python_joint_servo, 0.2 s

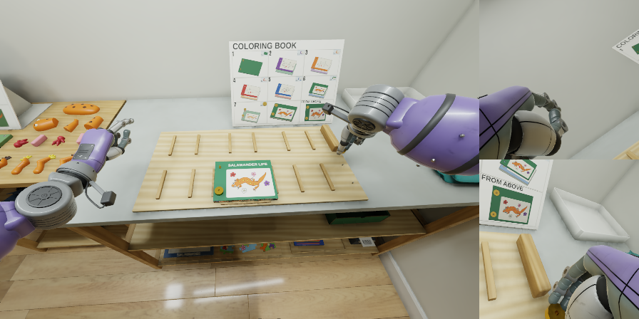R joints 92 63 -70 108 40 -89 90, 538 -348 71, 0 0 -100, 69 -73 0, 17, tips 15 29 124, 24 61 125, 6 62 125, -10 42 56. L joints 59 79 -60 121 -44 -40 117, 553 293 114, 75 -8 -66, -66 7 -75, 0, tips 33 -78 95, 29 -110 121, 5 -40 64, -10 -38 59. Torso joints 383. Base. Head -3 49. Camera 179 -5 458, 65 -4 -76, -6 -100 0
right.servo_j([1.610, 1.104, -1.217, 1.890, 0.702, -1.554, 1.574])
right.gripper.move(0.017)
right.move_thumb(0.015, 0.029, 0.124)
right.move_index(0.024, 0.061, 0.125)
right.move_middle(0.006, 0.062, 0.125)
right.move_ring(-0.010, 0.042, 0.056)
left.servo_j([1.028, 1.375, -1.049, 2.103, -0.766, -0.691, 2.037])
left.gripper.move(0.000)
left.move_thumb(0.033, -0.078, 0.095)
left.move_index(0.029, -0.110, 0.121)
left.move_middle(0.005, -0.040, 0.064)
left.move_ring(-0.010, -0.038, 0.059)
torso.move(0.383)
base.move(0.000, 0.000, 0.000)
head.move(-0.060, 0.862)

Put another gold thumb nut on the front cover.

right.servo_j([1.602, 1.151, -1.224, 1.982, 0.739, -1.338, 1.286])
right.gripper.move(0.002)
right.move_thumb(0.016, 0.038, 0.121)
right.move_index(0.023, 0.058, 0.124)
right.move_middle(0.006, 0.056, 0.123)
left.move_thumb(0.032, -0.078, 0.095)
head.move(-0.062, 0.862)
